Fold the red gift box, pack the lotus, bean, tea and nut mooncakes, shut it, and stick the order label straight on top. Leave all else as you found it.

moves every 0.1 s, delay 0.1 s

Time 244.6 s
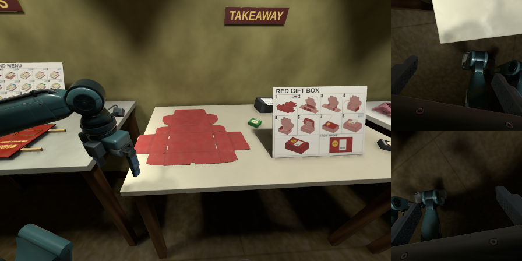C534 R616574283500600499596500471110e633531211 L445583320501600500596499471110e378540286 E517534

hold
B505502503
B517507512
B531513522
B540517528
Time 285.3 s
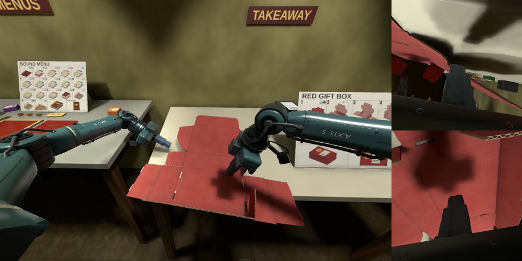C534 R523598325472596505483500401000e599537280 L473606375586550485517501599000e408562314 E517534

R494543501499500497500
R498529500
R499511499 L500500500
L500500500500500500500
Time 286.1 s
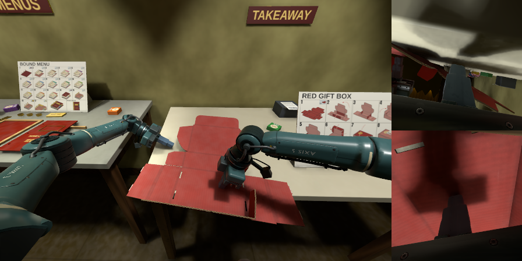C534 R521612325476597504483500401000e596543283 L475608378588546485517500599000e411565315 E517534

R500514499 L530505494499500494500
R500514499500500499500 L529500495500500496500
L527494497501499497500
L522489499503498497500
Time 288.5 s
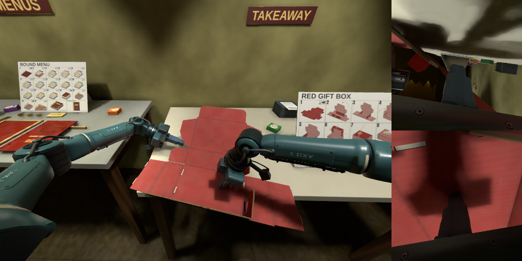C534 R521614326476597506483502401000e596544283 L482604376591541494509495600000e404564311 E517534

L458511493497491507500
L466508487497490508500
L481505490498494505500
L493503497499498502500
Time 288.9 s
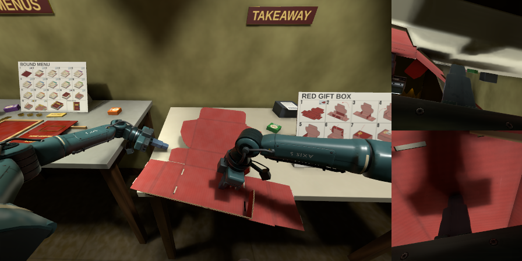C534 R521614327477597506483502401000e596544284 L466608373587550504496499600000e393560303 E517534

hold
L501500501
L502500502
L511503509500504500500
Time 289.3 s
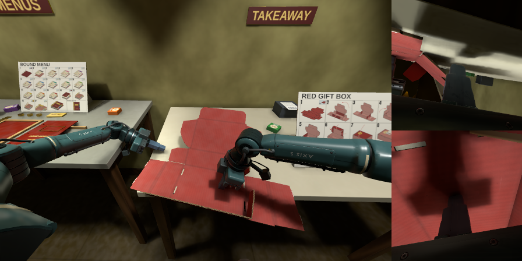C534 R521614326476597506483502401000e596544283 L466608372586550504496500600000e393560303 E517534

L520505515500507500500
L529507509499506500500
L530506498500503500500
L519502486500501498500
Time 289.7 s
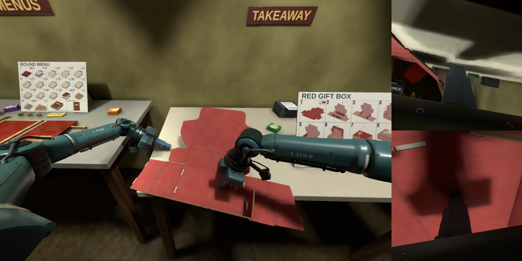C534 R521614326476597506483502401000e596543283 L474610376587550497503500600000e402563310 E517534

L505498478500500497500
L496494474500499496500
L498492469499501496500
L503490470499501496500
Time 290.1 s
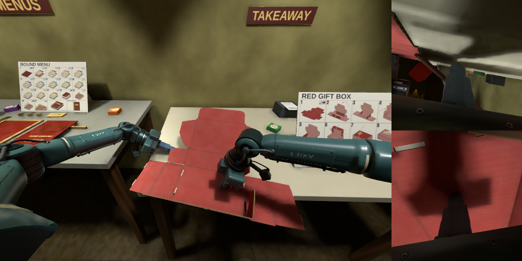C534 R521614326477597506483502401000e596544283 L477608366589546497503500600000e394562303 E517534

L508485474500500495500e484491486
L514486477500500495500
L521488480499501495500
L526494484499501496500
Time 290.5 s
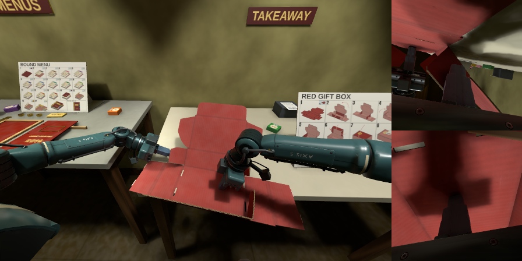C534 R521614326477597505483502401000e596544284 L481602355592540497503499600000e389560299 E517534

L527497488
L517499493
L506500498
hold
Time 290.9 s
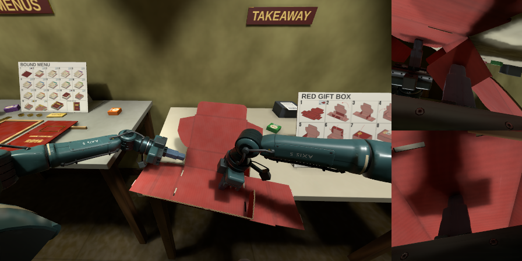C534 R521614326477597505483501401000e596544284 L490601351593538497504500600000e390561299 E517534

hold
hold
hold
L500502502
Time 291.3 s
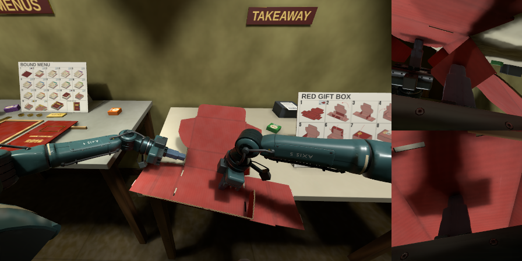C534 R521614326477597505483501401000e596544284 L490601351593538497504500600000e390561299 E517534

L500503503
hold
hold
hold
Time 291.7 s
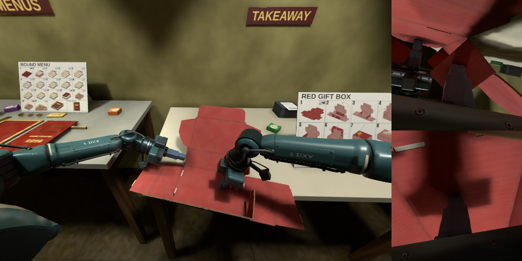C534 R521614326477597505483501401000e596544284 L490601351593537497504500600000e390561300 E517534

L512506496500499500500
L522511493500498500500
L527517497
L524518504
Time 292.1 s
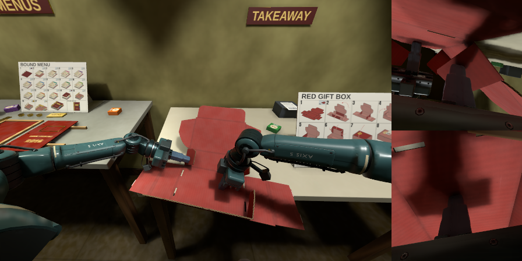C534 R521614326477597505483502401000e596544284 L497605350593537498502500600000e393564302 E517534

L515513505
L506505503
hold
hold
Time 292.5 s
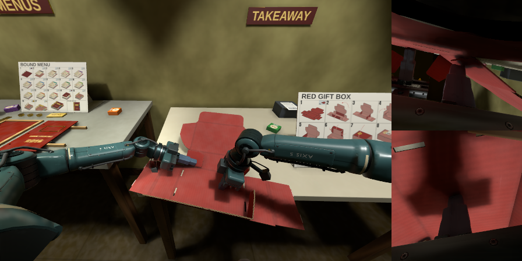C534 R521614326477597505483502401000e596544284 L501608350593537498502500600000e396566304 E517534

L481489499
L462479497
L450483497500501501500e473479478
L449494496500505502500
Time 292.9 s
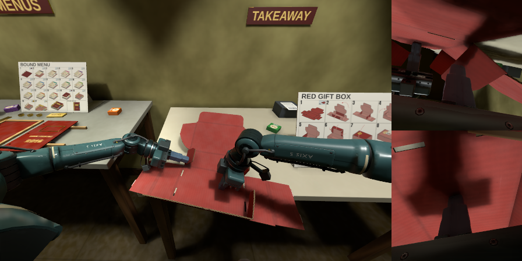C534 R521614326477597506483502401000e596544284 L488602349592538498502500600000e388560298 E517534

L448500490500508503500
L450503481500511503500
L455505474500511503500
L461506469500509503500
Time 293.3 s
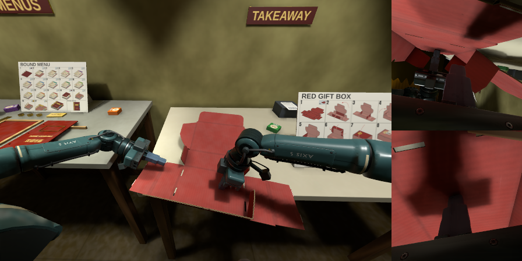C534 R521614326477597505483501401000e596544284 L467602342590542486516499599000e381555289 E517534

L471507461499507502500
L479509456499504502500
L484511451500502501500
L488511449
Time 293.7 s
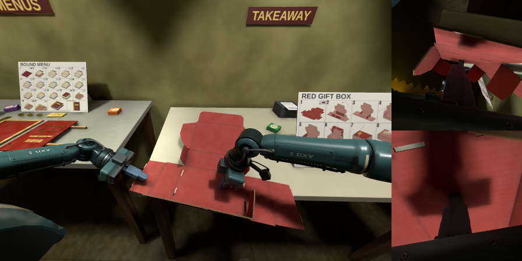C534 R521614326477597505483501401000e596544284 L457605323588544481522500598000e374547277 E517534

L497511455
L507510464
L518507482
L524504500
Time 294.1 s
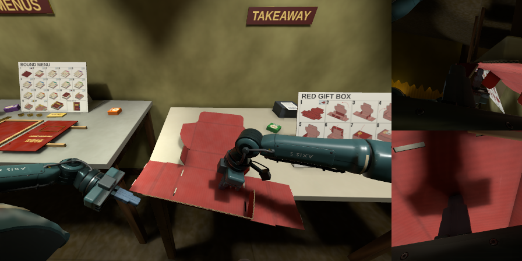C534 R521614326477597506483502401000e596544284 L459609308588544481522500598000e372542271 E517534

L521499518499501499500
L514495528499500498500
L514492531499500497500
L518492529499500497500
